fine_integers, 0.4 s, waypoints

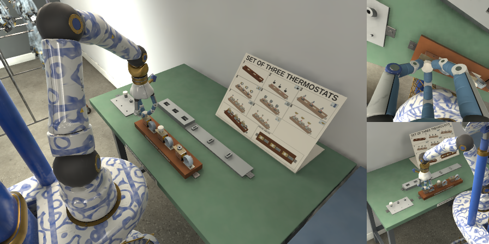R 336 301 934, 0 0 -100, 12 -99 0, 17, tips 0 -18 146, 13 8 145, -14 8 145. Base. Camera 124 -490 1559, 34 68 -65, 89 -46 -2
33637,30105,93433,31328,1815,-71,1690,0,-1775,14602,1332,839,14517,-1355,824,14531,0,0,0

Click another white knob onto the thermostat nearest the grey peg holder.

33623,30108,91958,31328,1815,-69,224,0,538,13354,-1268,-761,12617,1345,-776,12631,0,-11,-1
